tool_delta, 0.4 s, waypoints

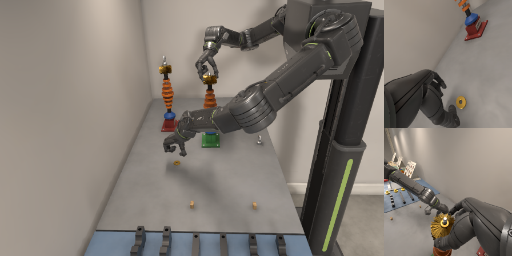R 52 363 1047, 26 82 -51, -89 0 -45, 34, tips 13 7 105, 13 69 105, 6 38 52, -9 36 47, -18 35 42. L -92 616 886, 0 100 0, 84 0 -55, 25, tips 13 -13 91, 13 -66 91, 6 -37 62, -9 -34 56, -18 -33 50. Base. Camera 663, -2 49 87, 100 4 0

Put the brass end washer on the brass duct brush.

R500500500500500500485t501512500i501488499m500500500r500500500l500500500 L500501552500499500501t500500500i500500500m500500500r500500499l500500500 B500500500
